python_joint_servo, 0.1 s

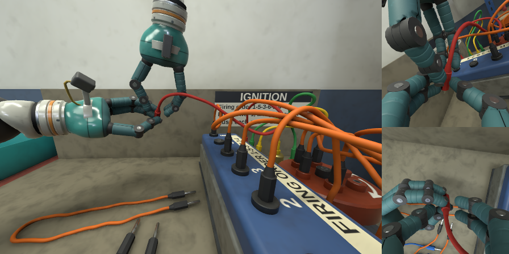R joints 121 40 -91 93 -77 64 -24, 497 45 1048, 22 21 -95, 20 -96 -17, 27, tips 0 -23 146, 12 21 147, -12 21 147. L joints 31 38 -14 114 90 -38 15, 503 59 1026, 46 -89 -6, -74 -34 -58, 9, tips 0 14 146, 12 -11 146, -12 -13 146. Torso joints 469. Base. Head -4 13. Camera 200 -7 1070, 97 -7 -23, -7 -100 0
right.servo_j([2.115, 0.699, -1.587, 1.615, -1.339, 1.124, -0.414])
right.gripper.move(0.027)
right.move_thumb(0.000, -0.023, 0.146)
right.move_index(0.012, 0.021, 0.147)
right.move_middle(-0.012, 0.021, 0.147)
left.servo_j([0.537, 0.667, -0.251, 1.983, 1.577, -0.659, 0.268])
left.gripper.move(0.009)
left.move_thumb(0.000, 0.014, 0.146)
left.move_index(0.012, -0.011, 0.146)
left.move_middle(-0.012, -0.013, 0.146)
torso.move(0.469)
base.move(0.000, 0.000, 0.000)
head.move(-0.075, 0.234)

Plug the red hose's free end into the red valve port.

right.servo_j([2.102, 0.689, -1.593, 1.610, -1.352, 1.113, -0.413])
right.move_index(0.012, 0.022, 0.147)
left.gripper.move(0.000)
left.move_thumb(0.000, 0.007, 0.143)
left.move_index(0.012, -0.003, 0.143)
left.move_middle(-0.012, -0.010, 0.145)
